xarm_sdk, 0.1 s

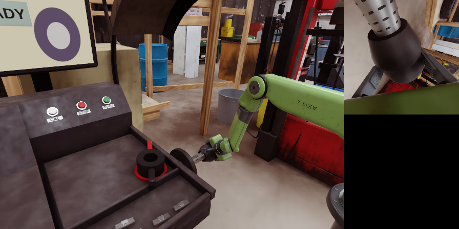R 566 -179 679, 67 -35 -65, 71 5 71, 86. Camera 36 456 1243, 74 -53 -42, -58 -82 2
arm.set_servo_cartesian([565.6, -179.0, 679.3, 132.6, 16.3, 76.8])
arm.set_gripper_position(707)

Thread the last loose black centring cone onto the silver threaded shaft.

arm.set_servo_cartesian([563.9, -160.5, 679.3, 132.5, 16.2, 76.8])
arm.set_gripper_position(541)
